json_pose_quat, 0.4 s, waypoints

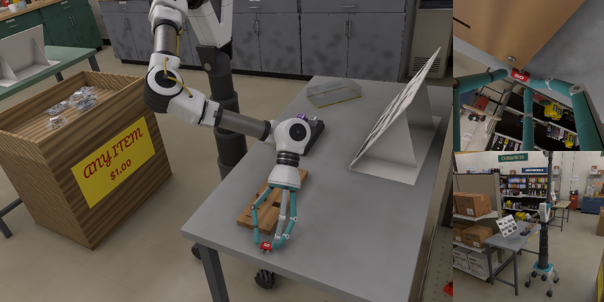R 541 -595 901, 11 -70 -71, 99 9 6, 29, tips 0 -45 200, 8 4 200, -8 4 200. Base. Camera 883 -1143 1636, -52 65 -55, 83 54 -15
{"arm": {"position": [0.541, -0.595, 0.901], "rotation": [0.299, 0.630, 0.677, -0.237], "gripper": 0.029, "thumb": [0.000, -0.045, 0.200], "index": [0.008, 0.004, 0.200], "middle": [-0.008, 0.004, 0.200]}, "base": [0.000, 0.000, 0.000]}

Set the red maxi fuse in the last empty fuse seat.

{"arm": {"position": [0.539, -0.595, 0.892], "rotation": [0.298, 0.632, 0.678, -0.231], "index": [0.007, 0.005, 0.200], "middle": [-0.008, 0.005, 0.200]}, "base": [0.000, 0.001, 0.000]}
